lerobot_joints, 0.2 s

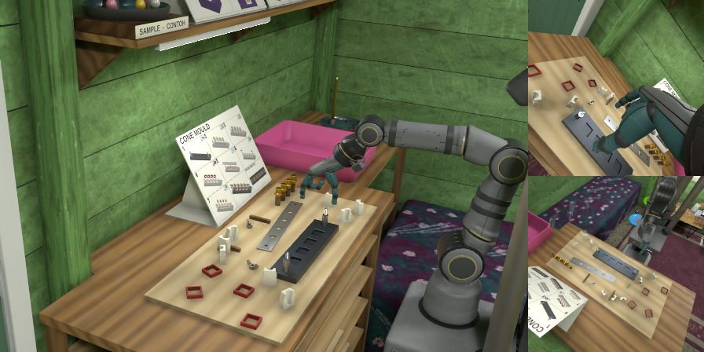R joints -13 -21 -4 112 -3 52 2, 411 63 244, 0 0 -100, 99 14 0, 46, tips 13 -1 105, 13 79 105, 5 37 62. Torso joints 425. Base. Camera -1 1325 854, 38 -84 -39, -90 -43 5
{"j1.pos": -13.2, "j2.pos": -20.8, "j3.pos": -3.7, "j4.pos": 112.0, "j5.pos": -2.8, "j6.pos": 51.7, "j7.pos": 2.3, "grip.pos": 58, "thumb_x.pos": 12.9, "thumb_y.pos": -1.3, "thumb_z.pos": 104.6, "index_x.pos": 13.2, "index_y.pos": 78.9, "index_z.pos": 105.2, "middle_x.pos": 5.3, "middle_y.pos": 36.6, "middle_z.pos": 62.3, "t1.pos": 424.7, "forward.pos": 0.0, "left.pos": 0.0, "turn_left.pos": 0.0}

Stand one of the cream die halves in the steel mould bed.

{"j1.pos": -23.1, "j2.pos": -16.7, "j3.pos": -9.3, "j4.pos": 115.8, "j5.pos": 8.9, "j6.pos": 44.9, "j7.pos": -19.4, "grip.pos": 39, "thumb_x.pos": 12.9, "thumb_y.pos": 10.7, "thumb_z.pos": 104.6, "index_x.pos": 13.2, "index_y.pos": 67.9, "index_z.pos": 105.2, "middle_x.pos": 5.4, "middle_y.pos": 36.2, "middle_z.pos": 62.7, "t1.pos": 424.7, "forward.pos": 0.0, "left.pos": -0.2, "turn_left.pos": 0.0}
